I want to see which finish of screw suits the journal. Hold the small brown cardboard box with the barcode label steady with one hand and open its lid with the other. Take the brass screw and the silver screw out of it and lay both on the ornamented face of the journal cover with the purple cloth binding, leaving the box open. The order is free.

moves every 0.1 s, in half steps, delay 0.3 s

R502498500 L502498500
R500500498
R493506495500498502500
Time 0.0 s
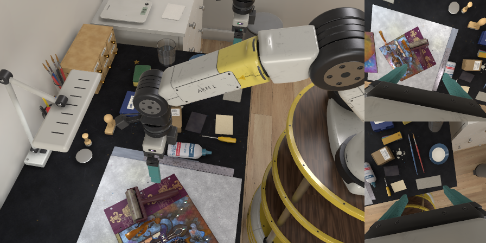C554 R551695481500600500517500599110e621574465 L490696366500600500517500599110e570591357

R482516488499496506500
R471528480498494512500
R458538474496492517500
R446544465497490519500
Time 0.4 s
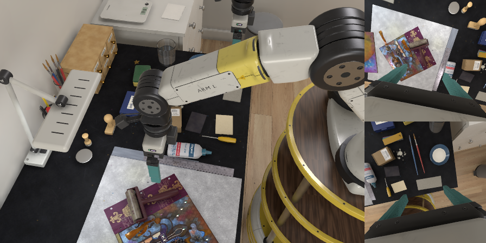C554 R550696481499600500516500599110e620574465 L490695366500600500517500599110e570591357

R437550457495490523500
R432554449496490527500
R431556445496490531500
R431556442497490533500
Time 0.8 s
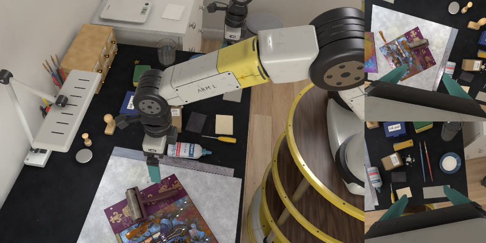C554 R539705474487599497509504599110e614577467 L490695366500600500517500599110e570591357

R433554441497492533500
R436550439497492535500
R445546439497494535500e438544503
R451540445499496535500e438546505
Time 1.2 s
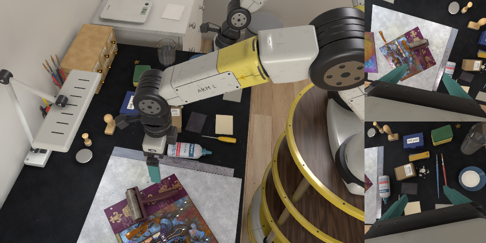C554 R524717462467594493501508600110e602582468 L490695366500600500517500599110e570591357

R461534453501498532500e442548503
R467528456503500532500e444548502
R476522463504502530500e448548502
R483518470504502526500e453546499
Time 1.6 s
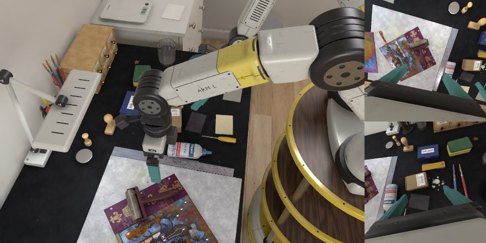C554 R512727450445583490495508600110e589591468 L490696366500600500517500599110e570591357

R491512477505502523500e459542498
R495508482505502519500e465540497
R500506486504504516500e471534498
R501504490504504514500
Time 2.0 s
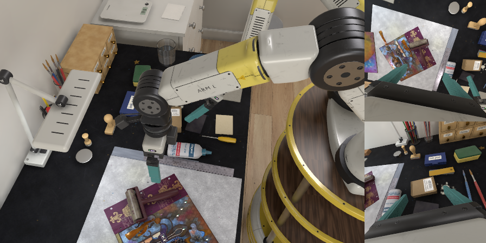C554 R507732443430571493494505600110e579600468 L490696366500600500517500599110e570591357

R501502496503502510500
R502500498
R502500498500500502500
hold
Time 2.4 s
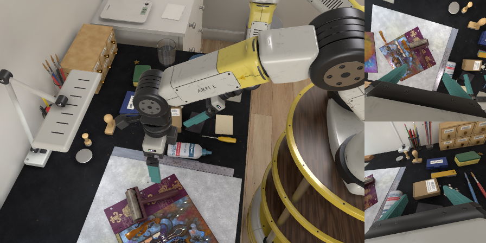C554 R506734440422563497497500600110e573607467 L490696366500600500517500599110e570591357

R502498500
hold
hold
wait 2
R504498499
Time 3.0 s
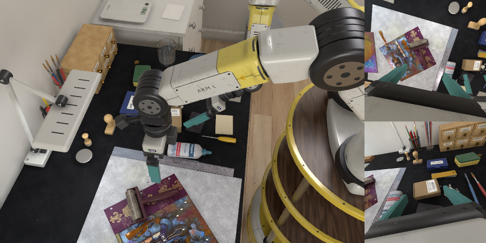C554 R506734440421562497497500600110e571608466 L490696366500600500517500599110e570591357

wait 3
R494510501 L506508515500498500460
R486524502 L511518533500498500460
R480532501500502500500 L514526551500498498460
R478534501 L516530564500496498500
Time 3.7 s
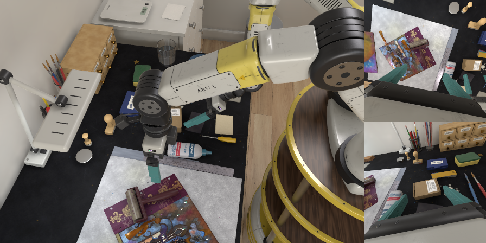C554 R506734439421562497497500600110e572608466 L490696367500600500517500599110e570591357

R482530501 L519538576500494498500
R486524500 L521544584499494496460
R488518500 L521544586499494496460
R492512499 L521544586502494498460
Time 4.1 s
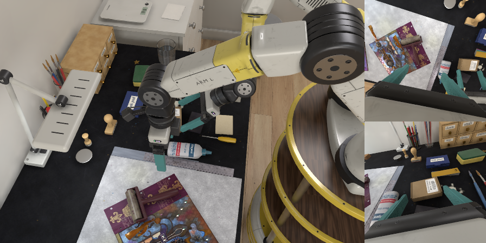C554 R501741440421562498498500600110e567615466 L493702379502600500514500599089e569592362

R496506501 L523544588502494498461
R500500500 L523546588499494496500
L521546588500494498500
L521546588502494498500
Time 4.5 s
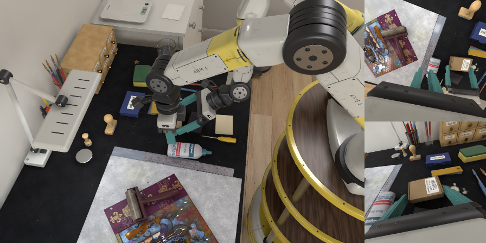C554 R499745440421562498498500600110e564619466 L497712397504600500509500600009e565596372

L523544586502494498500
L523544586499492496500
L521542584
L520542578502494498500
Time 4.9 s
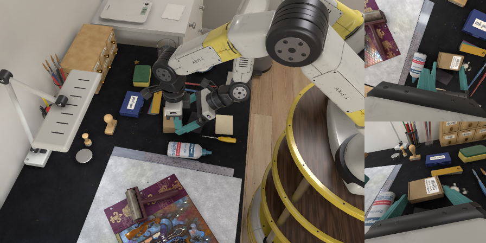C554 R499745440421562498498500600110e564619466 L501723417507600500505500600000e561602383

L518536566502494498500
L514528555
L510520541500498500500
L508514527500498500500
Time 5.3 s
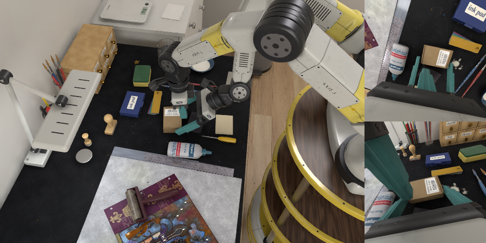C554 R499745440421562498498500600110e564619466 L505732434510600500500500600000e559610395

L504506514
hold
hold
hold
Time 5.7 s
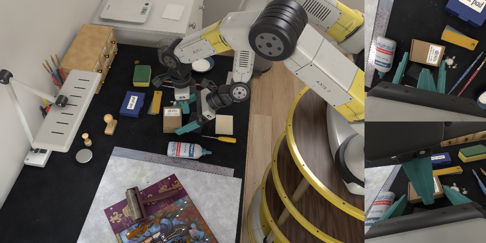C554 R499745440421562498498500600110e564619466 L507737443510599500498501600000e558615402

hold
hold
L504498497
R502498498
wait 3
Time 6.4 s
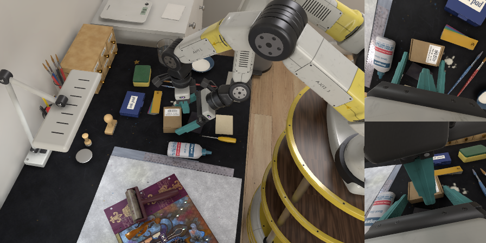C554 R499745440421562498498500600110e564619466 L507737443510599500498500600000e558615402

R502498498500500500497
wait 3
R502500500500500502497
hold
R502498500500500500497
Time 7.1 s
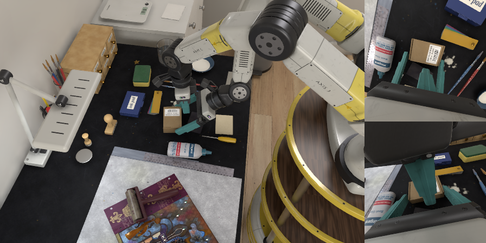C554 R499745439422562498497500600107e564619466 L507737443510599500498500600000e558615402

hold
R502498500500500500497
hold
R502498498500500500497
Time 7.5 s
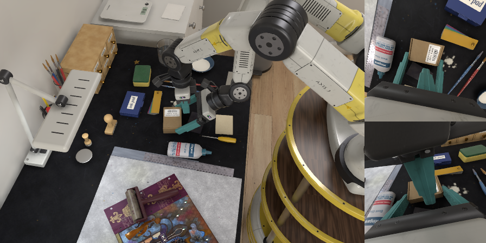C554 R499745440421562498497500600101e564620466 L507737443510599500498500600000e558615402

hold
L500508500500498500500
L498526502
L496534503
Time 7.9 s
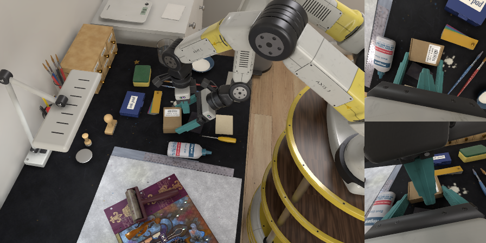C554 R499745439421562498497500600099e564619466 L507737443510599500498500600000e558615402

L496526501
L492514499
L486504498
L488498498
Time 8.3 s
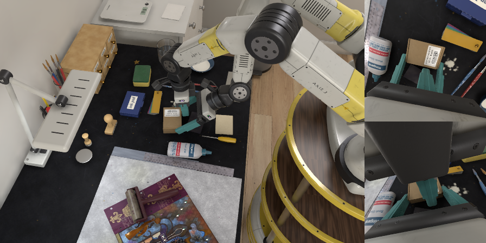C554 R499745439421562498497500600099e564619466 L507742443511599500497501600000e557619403

L490494498
L494488499
R508500501 L494480499
L491474497
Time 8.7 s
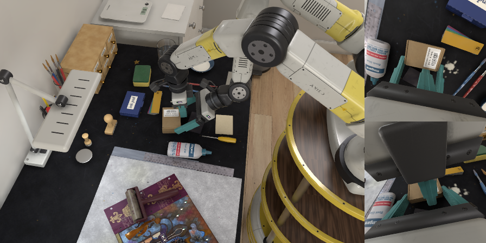C554 R498745439421561498497500600099e564620466 L505743443511599500497501600000e555621404

L490472498
L485470496
L481468497
L475466498
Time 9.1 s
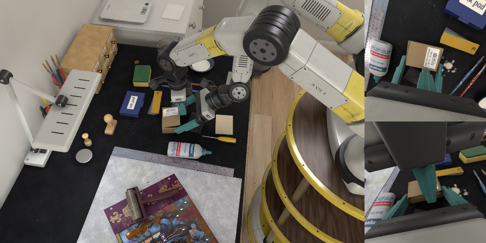C554 R498745440421561498497500600099e564620466 L504739443511599500497500600000e556620403

L471468496
L481474497
L504478497
L522490499500504502500
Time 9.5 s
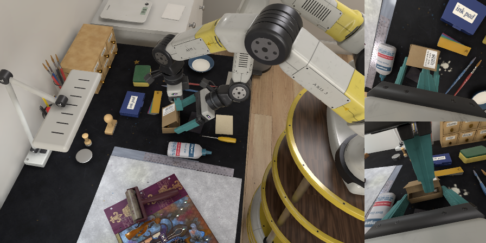C554 R498745440421561498497500600099e564620466 L501732443511599500497500600000e556618402

L531512502502510502500
L518526499503520504500
L496522499501530504500
L477506497501534504500
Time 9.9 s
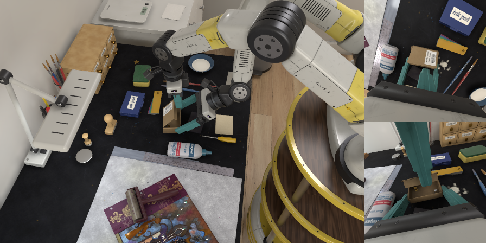C554 R499745440421561498497500600099e564620466 L502730443510599500499500600000e558616401

L463486497503536506500
L449476495503536508500
L439484497503536508500
L441496499503536506500
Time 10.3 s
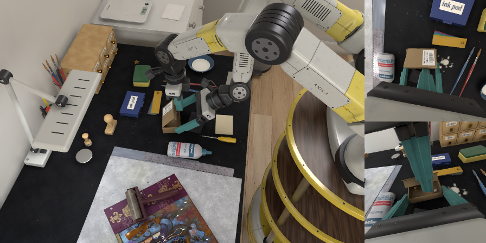C554 R498745440421561498498500600099e564619466 L501733443508600499522499598000e557617401

L443500496503534506500
L447510498501536506500
L449522497501536506500
L463522497501528504500
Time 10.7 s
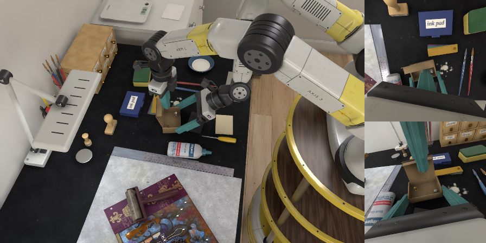C554 R499745440421561498498500600099e564620466 L488730443504600499547499588000e553622399

hold
L498500498
L502498498502500502500
hold
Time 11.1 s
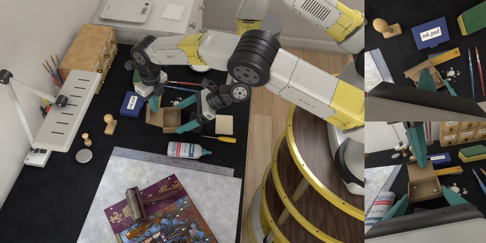C554 R499745440421561498498500600099e564619466 L478734442501600499566500575000e548633399

hold
hold
hold
L502498500
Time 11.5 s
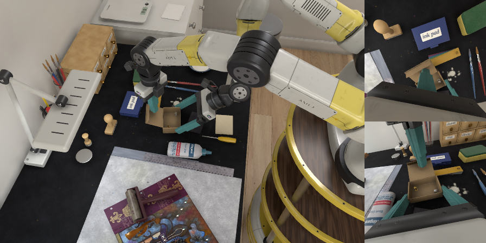C554 R499745440421561498497500600099e564619466 L478734442500600500566500575000e548633398

L502498502
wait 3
R502500498500500500511 L516494498500514500514
L528492498500528500500
L534490497500536500500
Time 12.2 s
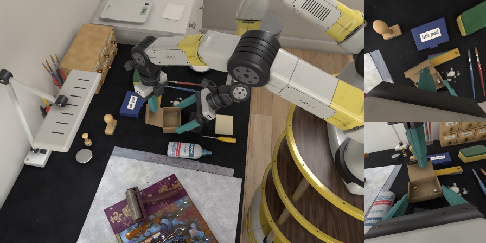C554 R499745440421561498497500600099e564619466 L478734443500600500566500575000e548633399

R504496499 L534494497500538500500
R508486501 L532498497500538500500
R514474500 L532502499500538500500
R523460505 L532504499500536500500
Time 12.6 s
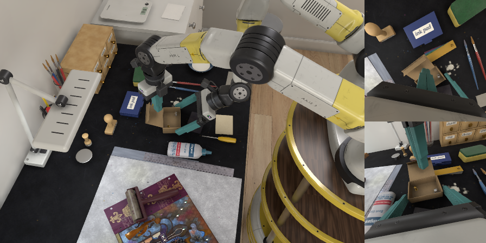C554 R499745439421561498497500600110e564620466 L483733442500600500578500563010e549628397

R530448514 L530506500500536500500
R534444537 L528508500500538500500
R533444558e557448542 L526512500500538500500
R531448574e563452553 L526514500500534500500
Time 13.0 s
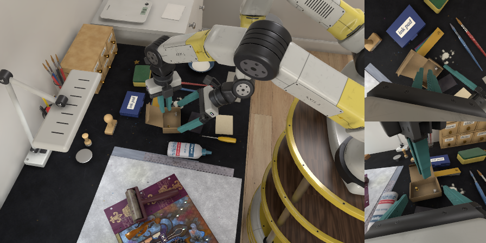C554 R502740440421562498497500600110e567614466 L489734442500600500593500538014e551623394

R530452580e566458553 L522514501500530500500
R531456584e568460549 L514508500500518500500
R529456585e571462544
R528454583e573466540
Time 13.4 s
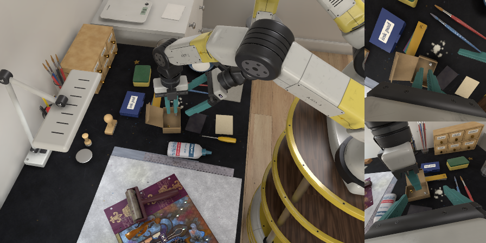C554 R508728452421562498498500600110e579603474 L495737443500600500599500511014e551621393

R528456579
R524462569
R518470552
R510484527
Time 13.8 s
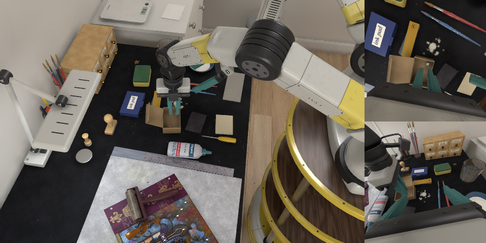C554 R515719470421562498497500600110e595594484 L496738443500600500600500503014e551621392

R503494508
hold
hold
hold
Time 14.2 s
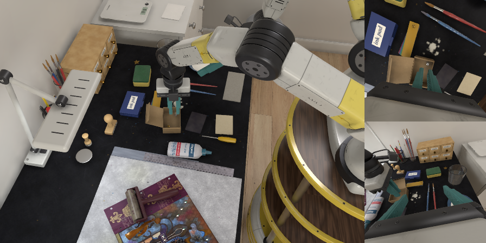C554 R519713482421562498497500600110e606589488 L496738443500600500600500503014e551621392

hold
L501498496
R501498496
hold
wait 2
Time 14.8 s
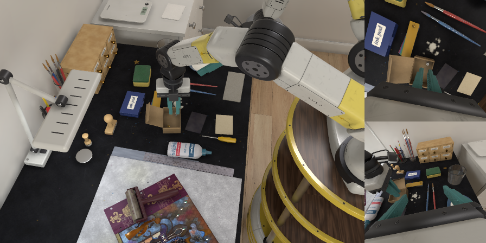C554 R518713482421562498497500600110e606589488 L496738443500600500600500503014e551621392

L502518498
L500538498
L502540498
L504530497
L506520499
